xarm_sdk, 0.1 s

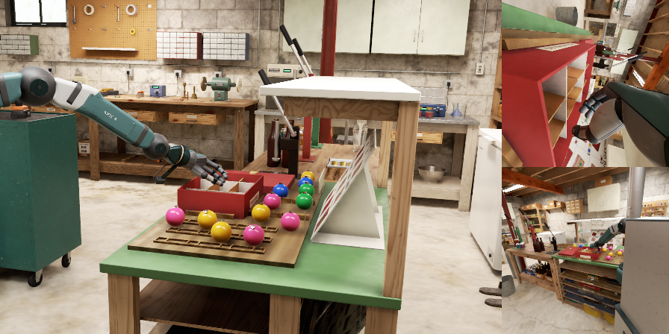R 42 852 948, 51 66 -56, -75 66 9, 26, tips 15 26 124, 21 67 125, 4 67 125. Base. Camera 1385 128 1308, -83 52 -20, 52 85 3
arm.set_servo_cartesian([42.0, 851.8, 947.8, 170.4, 55.6, -139.2])
arm.set_gripper_position(235)
arm.move_thumb(15.3, 25.9, 123.8)
arm.move_index(21.4, 67.4, 125.2)
arm.move_middle(3.9, 67.4, 124.8)
base.move(0.0, 0.0, 0.0)

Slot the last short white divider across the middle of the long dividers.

arm.set_servo_cartesian([43.7, 850.8, 952.3, 169.2, 54.7, -140.7])
arm.set_gripper_position(236)
arm.move_thumb(15.4, 25.1, 123.9)
arm.move_index(21.3, 68.3, 125.3)
arm.move_middle(3.9, 67.5, 124.8)
